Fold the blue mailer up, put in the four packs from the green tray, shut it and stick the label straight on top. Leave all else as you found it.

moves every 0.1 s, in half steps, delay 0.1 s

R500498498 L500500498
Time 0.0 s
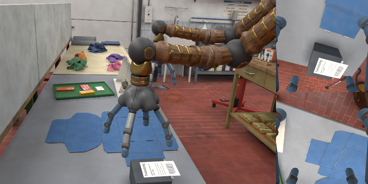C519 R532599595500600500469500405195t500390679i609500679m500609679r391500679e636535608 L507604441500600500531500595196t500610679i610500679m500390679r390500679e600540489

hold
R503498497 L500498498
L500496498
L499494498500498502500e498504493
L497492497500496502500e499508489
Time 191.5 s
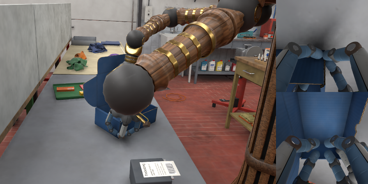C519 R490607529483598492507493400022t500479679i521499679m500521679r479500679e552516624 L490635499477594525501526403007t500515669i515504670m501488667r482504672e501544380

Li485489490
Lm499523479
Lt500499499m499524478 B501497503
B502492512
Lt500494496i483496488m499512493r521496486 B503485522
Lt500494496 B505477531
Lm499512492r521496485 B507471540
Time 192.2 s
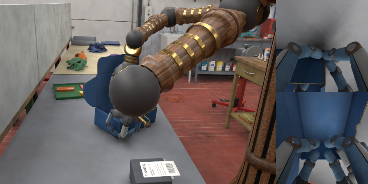C519 R490607527484598491511493401022t500479679i521499679m500521679r479500679e548516624 L491635497476594524505526404007t500515669i515504670m501488667r482504672e506544379

Lt500496497m499513491 B508466549
Lm499514490r519496486 B510460557
B512456564
Lr519495486 B513452569
B513449573
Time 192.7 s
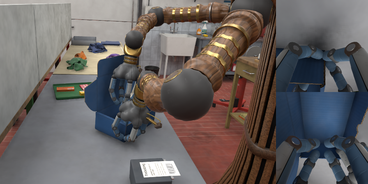C519 R491607520486598488530493405022t500479679i521499679m500521679r479500679e528516627 L497634491472594519523526406006t500513668i514504669m501488668r484504671e536544378

Lt500497498 B514447576
Li484495489 B515446578
B516445579
Li484494489 B515446579
B515447577
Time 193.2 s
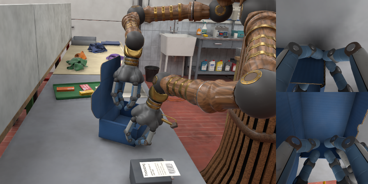C519 R494607509490598485556493418022t500479679i521499679m500521679r479500679e499516622 L509634483468594510550526417006t500514668i514504669m501488668r484504671e578544386

B514449573
B513452569
Lm499515489r519494487 B511457563
B510461557
B508466549
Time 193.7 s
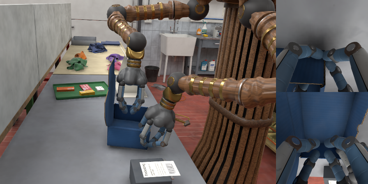C519 R499607500494598482576493436022t500479679i521499679m500521679r479500679e474516610 L521634480466594501570526434006t500514668i514504669m501488668r484504671e614544405

B507472541
B505478531
Li485493489 B503484522
B502492512
Lt500496497
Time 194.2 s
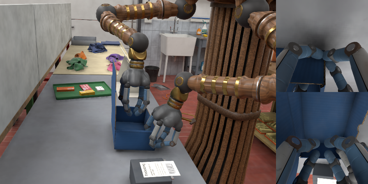C519 R503607497497598482585493448022t500479679i521499679m500521679r479500679e463516601 L527635479466594496579526444006t500513668i514504669m501488668r484504671e631544418

hold
hold
Lm499516488
Lr518494487
hold
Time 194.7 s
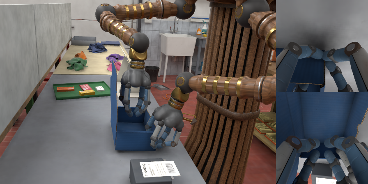C519 R504607496497598482585493448022t500479679i521499679m500521679r479500679e462516601 L528635478466594496579526445006t500513668i514504669m501488668r484504671e631544419

hold
hold
Lt500497498i488496492m499513490r515496490
Lt500499499i495498497m500505496r506498496
Lt500501500i501500500m500499500r499500500
Lt500501500
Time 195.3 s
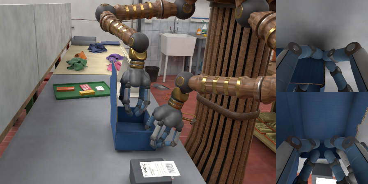C519 R504607496497598482585493448022t500479679i521499679m500521679r479500679e462516601 L528635478466594496579526445006t500513668i514504669m501488668r484504671e631544419

Lt500502500i502500500m500499500r498500500
Lt500502500i503500500m500498500r498500500
Lt500507502i508500502m500493502r492499501
Lt500519506i519498506m499478507r479497505
Lt500524508i524497507m499467509r470495506
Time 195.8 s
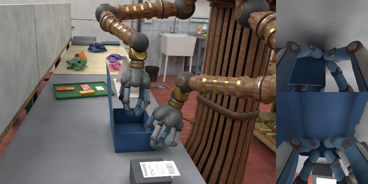C519 R504607496497598482585493448022t500479679i521499679m500521679r479500679e462516601 L528635479466594496579526445013t500516669i517504669m501484668r481505671e631544419

Lt500521507i521497507m498465509r478496506
Lt500513504i514498504m498472505r490498503
Li508499502m499482503
Lt500507502i504499501
Lt500507502m500498501
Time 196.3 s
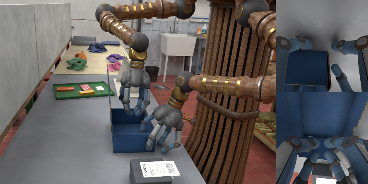C519 R504607496497598482585493448022t500479679i521499679m500521679r479500679e462516601 L528634479466594496579526445082t500542677i544501678m500440680r453500679e631544419

Lt500508502m500504500
Lt500500501i494500499m500506498r506500499
Lt500498500i492500498m500509497r507500498
Lt500497500m500509497
Lt500505502i505500501m500512500r496500501
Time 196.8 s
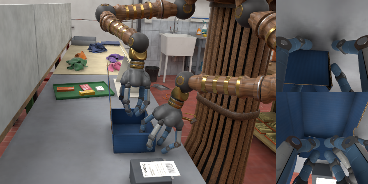C519 R504607496497598482585493448022t500479679i521499679m500521679r479500679e462516601 L528634479466594496579526445083t500543677i543500678m500441679r456500678e631544419

R501498502 Lt500507502m500511501
R502498500 Lt500508503m500510501
Lt500508502m500507500
R501498502 Lt500508502m500505500
Lt500509502
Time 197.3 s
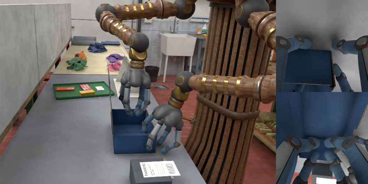C519 R504607496497598482585493448022t500479679i521499679m500521679r479500679e462516601 L528634479466594496579526445069t500543678i546500679m500454679r454500679e631544419

R501498502 Lm500502499
Lt500509503m500501499
L502502500t500503502i498500500m500504499r501500500
L501502496500502500500t500497500i492500498m500509498r508500498
L499500494t500497499
L498498493502502500500t500497499i493500498m500507498r507500498
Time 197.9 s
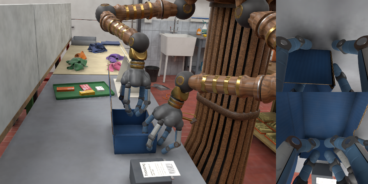C519 R504607496497598482585493448022t500479679i521499679m500521679r479500679e462516601 L528634478467594496579526444062t500543678i542500678m501461678r457500678e631543419

L497496495502504500500t500495499i494500498m499508498r507500498
L499494496500504502500t500495499i494500498m499508497r507500498
L499494496t500495499i493500498m499508497r508500498
L499494496500502500500t500495499i493500498m499508497r508499498
L497494495500504500500t500495499i493500499m499508498r508499498
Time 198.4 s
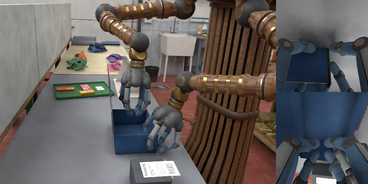C519 R504607496497598482585493448022t500479679i521499679m500521679r479500679e462516601 L527633476466594497577527442047t500536676i533500675m501470675r466501676e632541418

L498494493t500495499i493500499m499508498r508499498
L499494494500502500500t500495498i493500498m499508497r508499497
L499494496500502500500t500494499i492499497m499509497r509499497
L499496498500502502500t500494498i491499496m499509496r510499496
L500498500500502502500t500495499i491499497m499509497r510499497
